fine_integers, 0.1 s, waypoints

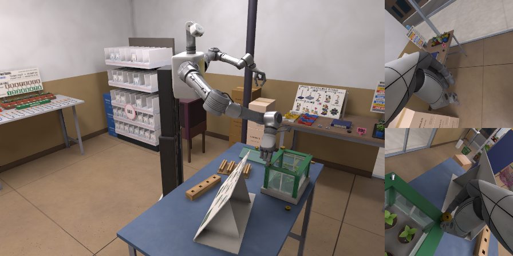R 561 -497 183, 1 1 -100, -28 -96 -1, 9, tips 16 32 134, 17 66 135, 7 47 70, -11 45 62. L 523 457 385, 0 0 -100, -98 -19 0, 18, tips 16 -34 134, 26 -68 135, 7 -68 135, -11 -44 71. Base. Camera 441 -1721 851, -21 91 -37, 98 21 -2
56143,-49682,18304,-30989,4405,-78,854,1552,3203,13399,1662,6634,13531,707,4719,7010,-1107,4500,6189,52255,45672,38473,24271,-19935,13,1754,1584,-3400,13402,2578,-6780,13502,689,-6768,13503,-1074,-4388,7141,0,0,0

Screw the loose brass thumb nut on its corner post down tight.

56205,-49669,18413,-30839,5766,24,0,1750,5192,12801,1975,4772,12890,704,4817,6808,-1106,4551,6072,52232,45702,38484,24267,-19984,35,1776,1572,-3386,13404,2575,-6685,13517,692,-6781,13509,-1074,-4387,7163,-5,-48,2
